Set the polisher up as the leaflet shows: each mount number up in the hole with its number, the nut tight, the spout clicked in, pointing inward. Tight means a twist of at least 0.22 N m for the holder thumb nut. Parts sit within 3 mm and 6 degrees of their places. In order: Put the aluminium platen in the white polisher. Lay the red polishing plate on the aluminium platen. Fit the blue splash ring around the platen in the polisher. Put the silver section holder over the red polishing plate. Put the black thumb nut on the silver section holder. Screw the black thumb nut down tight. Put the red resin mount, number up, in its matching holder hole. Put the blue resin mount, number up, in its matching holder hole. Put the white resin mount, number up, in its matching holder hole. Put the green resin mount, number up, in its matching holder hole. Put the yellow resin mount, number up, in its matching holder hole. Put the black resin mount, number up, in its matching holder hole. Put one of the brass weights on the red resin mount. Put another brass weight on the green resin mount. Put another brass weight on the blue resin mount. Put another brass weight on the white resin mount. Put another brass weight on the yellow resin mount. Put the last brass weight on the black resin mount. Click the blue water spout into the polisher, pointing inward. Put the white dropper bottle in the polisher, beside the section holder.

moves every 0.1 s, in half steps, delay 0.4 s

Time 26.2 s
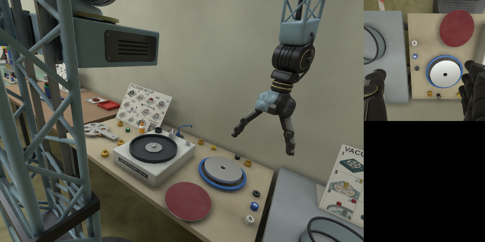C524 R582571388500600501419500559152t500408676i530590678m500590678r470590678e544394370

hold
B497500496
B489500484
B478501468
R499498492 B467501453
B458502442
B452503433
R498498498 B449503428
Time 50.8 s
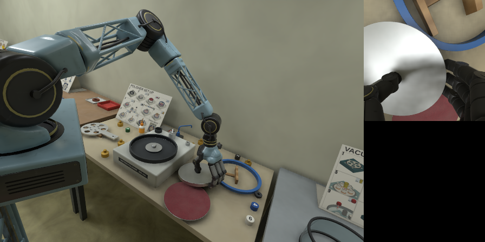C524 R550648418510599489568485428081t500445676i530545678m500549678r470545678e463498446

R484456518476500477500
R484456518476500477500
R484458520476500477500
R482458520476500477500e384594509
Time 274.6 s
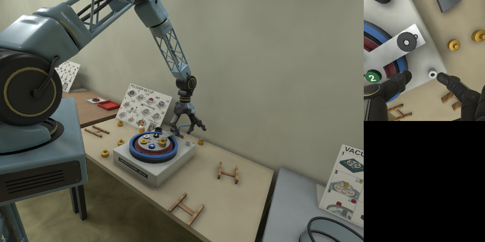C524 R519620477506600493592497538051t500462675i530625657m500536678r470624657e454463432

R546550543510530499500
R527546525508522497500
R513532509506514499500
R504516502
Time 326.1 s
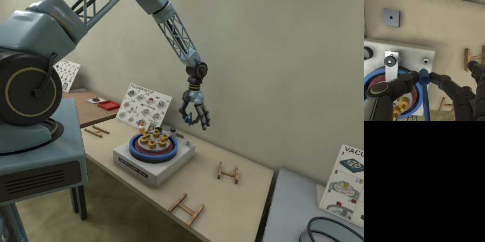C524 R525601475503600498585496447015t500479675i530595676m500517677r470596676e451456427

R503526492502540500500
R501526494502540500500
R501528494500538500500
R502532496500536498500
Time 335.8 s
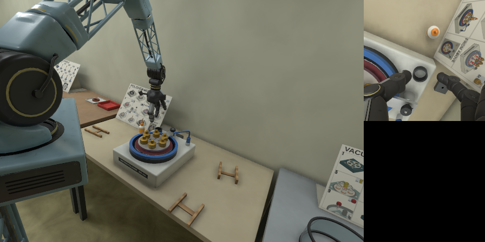C524 R469615508501600503514496599052t500461676i530624658m500536678r470624657e447459431

R463510524500460500500
R466512520500460502500
R468516519500460502500
R470518519500460500500
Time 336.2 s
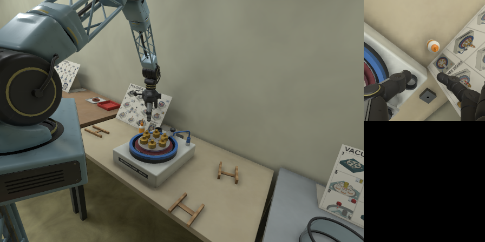C524 R462616512501600503490497599052t500461676i530624658m500536678r470624657e446461433

R474520515500462500500
R478524514500462500500
R489524509500468500500
R494522503500476500500
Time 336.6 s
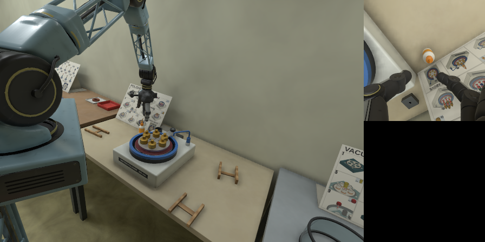C524 R454619517499600503459497591052t500461676i530624658m500536678r470624657e447466436

R496514502502486500500
hold
R500500500500498502500i500501499
hold
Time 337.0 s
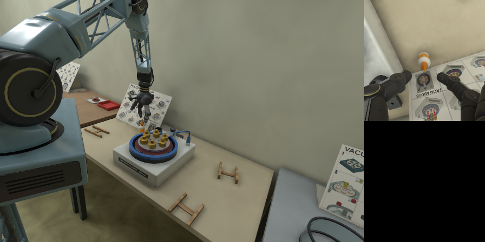C524 R451624519499600502439497580052t500461676i530624658m500536678r470624657e449470438

R502500498500500500500
hold
hold
R496524498
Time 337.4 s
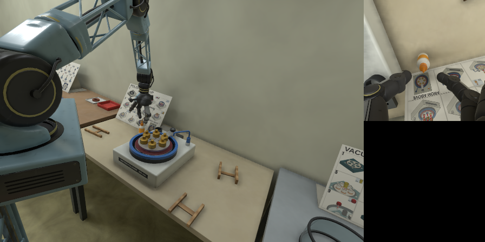C524 R451625519498600503437497577052t500461676i530624658m500536678r470624657e450471438

R492550495
R492570495
R498566498t500502500m500498500
R500552498t500505500m500494500
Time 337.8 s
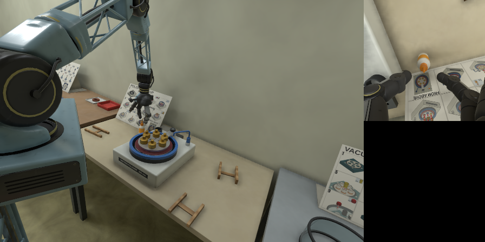C524 R451625519498600503437497578052t500461676i530623658m500536678r470624657e450471438

R500536498t500509500m500491500
R500518500t500507500m500498500
R500506500t500507499i500500499m500491498r500498502
Rt500501500i500501498m500498500r500501500
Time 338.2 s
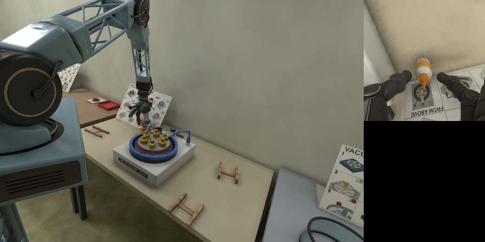C524 R450639518498600502437497578049t500463676i530623658m500535678r470624657e450480443

Rt500503500m500495500
Rt500506498i500503497m500493498r500499501
Rt500515496i500501499m500479493r500495504
Rt500522492i500497502m500468486r500493506
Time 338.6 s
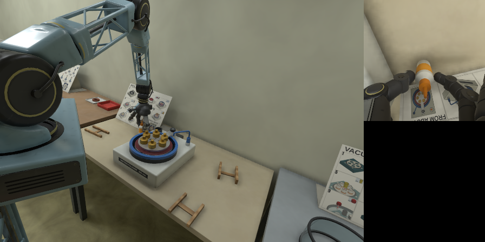C524 R450641518498600503437497578035t500470676i530622660m500528678r470624658e450482444

R500488500i500494505m500470487r500492506
R500470498t500521492i500494504m500470487r500493505
R502442498t500519494i500496503m500471489r500494504
R507416495i500497502m500472489
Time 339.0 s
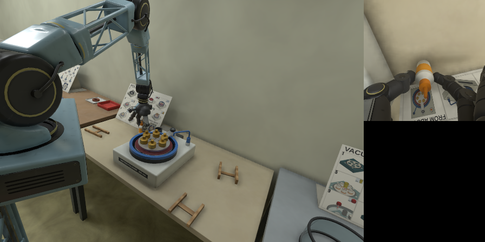C524 R450642518498600503437497578030t500472675i530617664m500526677r470618663e450482444

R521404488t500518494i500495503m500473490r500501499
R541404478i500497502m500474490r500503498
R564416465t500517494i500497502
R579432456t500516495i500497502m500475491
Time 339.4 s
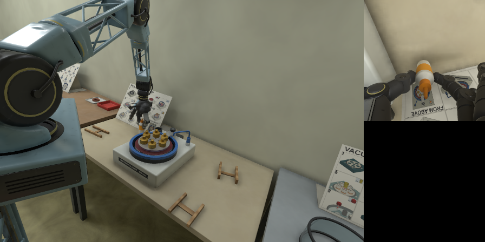C524 R450632518498600503437497578030t500472675i530610669m500526677r470605672e450475440

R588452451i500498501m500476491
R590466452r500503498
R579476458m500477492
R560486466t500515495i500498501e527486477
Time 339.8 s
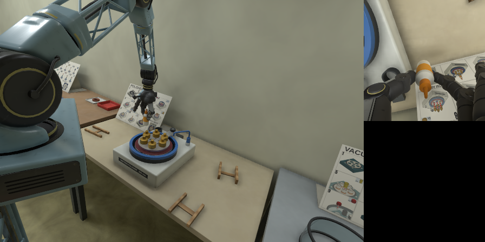C524 R461615512499600504437496578030t500472675i530606671m500526677r470605672e456461430

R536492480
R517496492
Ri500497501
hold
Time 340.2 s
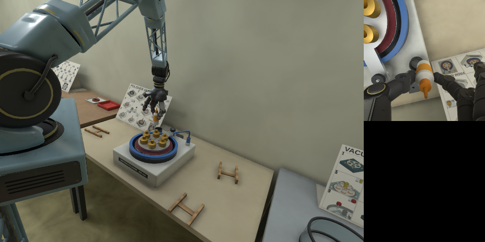C524 R477609503498600503437496577030t500472675i530605672m500526678r470605672e465456422

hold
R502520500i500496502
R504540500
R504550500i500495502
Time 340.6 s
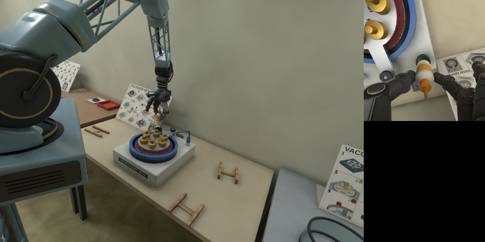C524 R479609502498600503437496578030t500472675i530601674m500526678r470605672e466456422

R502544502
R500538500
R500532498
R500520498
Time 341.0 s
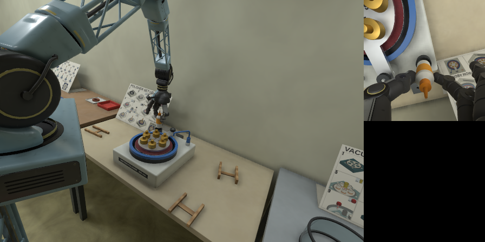C524 R480615503498600503437497578030t500472675i530597676m500526678r470605672e467460424

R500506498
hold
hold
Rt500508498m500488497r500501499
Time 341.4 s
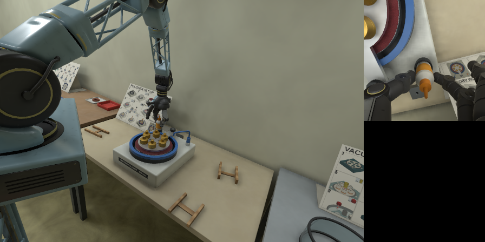C524 R480622503498600503437497578030t500472675i530595676m500526677r470605672e467464427

Rt500501500m500499500r500501500
R500500500t500499500m500501500
Rr500502499
R500498500t500499500
Rt500499500i500502499m500501500
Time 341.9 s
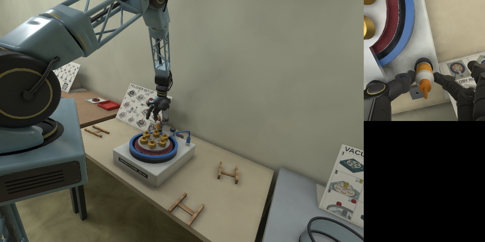C524 R480622503498600503437496578031t500472676i530595676m500526678r470604673e467464427

Rt500495500i500504498m500505500r500502499
R500498498t500492500i500515492m500508500r500510493
Ri500517490r500513491
Rt500496500i500516490m500503500r500509493
Ri500514490m500501500r500506496
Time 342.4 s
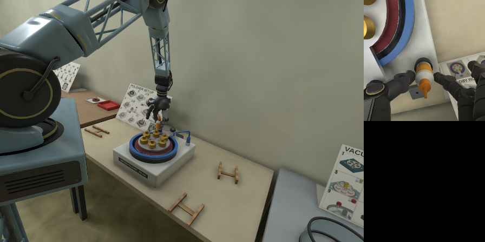C524 R480621503498600503437497578037t500469676i530596675m500529678r470606671e467464427

R500492500i500511492r500505496
R500476500i500509493
R500454500t500496500m500504500r500507493
R500434498t500493500i500503497m500507500
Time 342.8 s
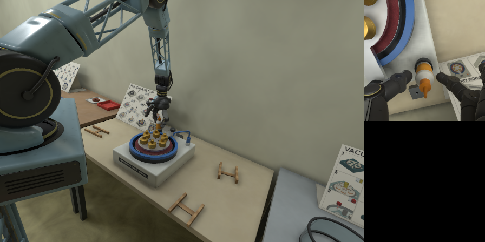C524 R480621503498600503437497578049t500463676i530615664m500535678r470615665e467464427

R495420493t500490500m500510500r500504496
R488410485t500488500m500511500
R479414472t500489500m500510500
R474426461
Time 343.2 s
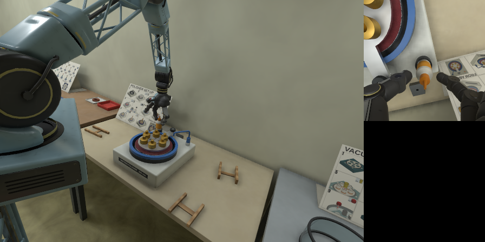C524 R480613502498600503437497578054t500461676i530623658m500538678r470620661e466459423

R476446461t500496500
R481462470
R488478483
R495490491
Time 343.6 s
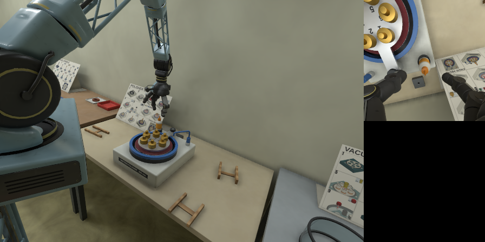C524 R476597497499600504437496577077t500449676i530624657m500549678r470620661e462446414

hold
hold
R500500500
hold
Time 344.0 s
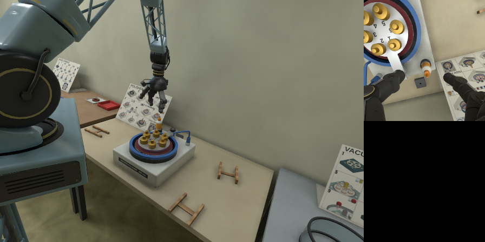C524 R473591493499600503437496578079t500448676i530624657m500550678r470620661e460441409

hold
hold
hold
hold
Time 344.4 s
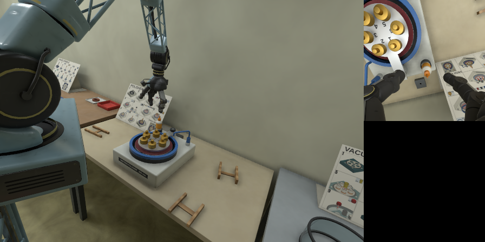C524 R473591493498600503437497578079t500448676i530624657m500550678r470620661e460441409

hold
hold
hold
hold
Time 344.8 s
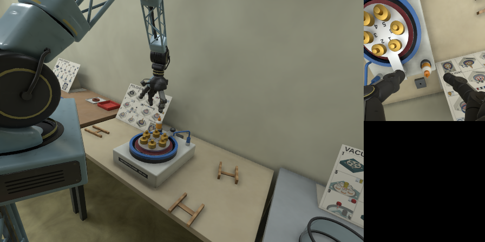C524 R473591493498600503437497578079t500448676i530624657m500550678r470620661e460441409

hold
hold
hold
hold
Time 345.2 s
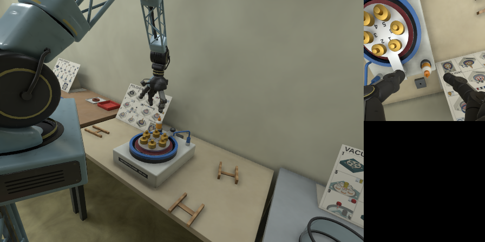C524 R473591493498600503437497578079t500448676i530624657m500550678r470620661e460441409

done
